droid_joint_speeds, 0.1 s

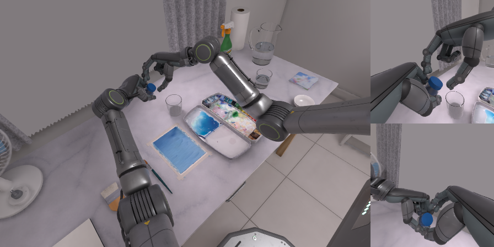R joints 38 8 92 31 -68 10, 794 -97 249, 22 48 -85, 92 17 34, 50, tips 17 22 147, 28 88 149, 7 91 149, -12 48 79, -25 47 71. L joints 48 -4 61 42 -58 -10, 813 -81 187, 2 -56 -83, -85 42 -31, 1, tips 26 -39 146, 21 -61 145, 7 -55 71, -12 -52 66, -26 -50 60. Torso joints 762. Camera 246 181 728, 50 -38 -78, -66 -75 -6

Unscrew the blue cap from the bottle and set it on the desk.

[0.16, -0.36, 0.08, -1.27, -0.78, 1.63, 0.56, 0.000, 0.000, 0.000, -0.001, -0.004, 0.011, 0.000, 0.000, 0.000, 0.000, 0.000, 0.000, 0.000, 0.000, 0.000, 0.00, 0.00, 0.00, 0.00, 0.00, 0.00, 1.00, 0.009, -0.047, -0.029, 0.012, 0.037, -0.028, 0.000, 0.000, 0.000, 0.000, 0.000, 0.000, 0.000, 0.000, 0.000, 0.000]
